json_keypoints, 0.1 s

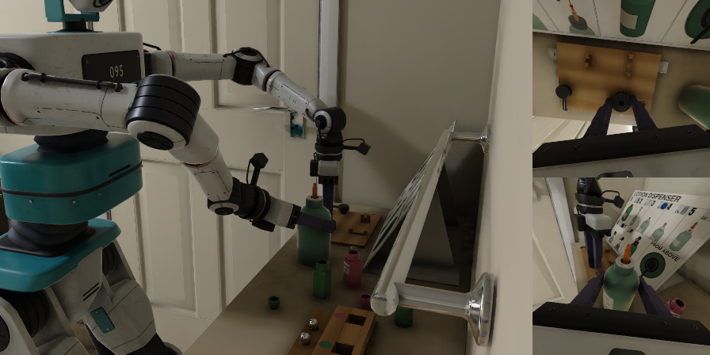R 501 171 93, 55 72 -42, 79 -61 0, 73. L 503 345 26, 0 0 -100, 13 -99 0, 43. Base. Camera 674 -901 503, -25 93 -28, 97 25 -1
{"right": {"points": [434.4, 84.3, 143.5, 463.5, 199.1, 92.9, 537.7, 142.4, 93.1]}, "left": {"points": [502.8, 345.1, 146.0, 506.8, 313.6, 26.1, 498.6, 375.8, 25.9]}, "base": [0.0, 0.0, 0.000]}

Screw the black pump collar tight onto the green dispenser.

{"right": {"points": [434.7, 84.2, 142.6, 467.6, 195.8, 91.6, 533.7, 145.2, 91.6]}, "left": {"points": [503.5, 345.6, 147.0, 506.9, 319.0, 27.1, 499.9, 371.3, 26.9]}}
